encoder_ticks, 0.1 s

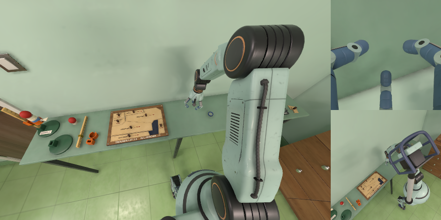R joints 9 32 103 3 38 -43, 482 -77 87, 0 1 -100, 85 53 1, 54, tips 0 -35 147, 30 18 147, -30 18 146. Torso joints 292. Base. Camera 42 197 713, 57 -10 -82, -17 -98 0
2152,2414,3220,2081,2482,1556,54,0,-35,147,30,18,147,-30,18,146,292,0,0,2048

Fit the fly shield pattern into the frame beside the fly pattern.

2227,2420,3211,2086,2487,1426,54,0,-35,147,31,18,146,-30,18,146,292,0,0,2048
